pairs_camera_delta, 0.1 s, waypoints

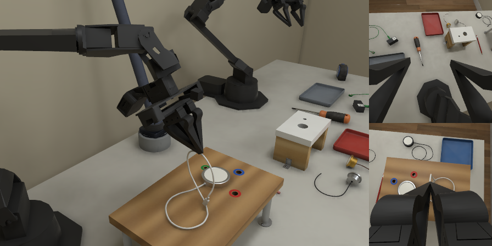R 21 44 575, 44 89 14, -51 37 -78, 0. L 380 -343 1137, 29 95 -11, -80 17 -57, 66. Camera 540, 0 -88 -47

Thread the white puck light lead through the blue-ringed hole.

R: position x=+30 y=-36 z=+26 rotation rx=+1.0 ry=-10.9 rz=-3.0 grip=+1 | L: position x=+0 y=+0 z=+0
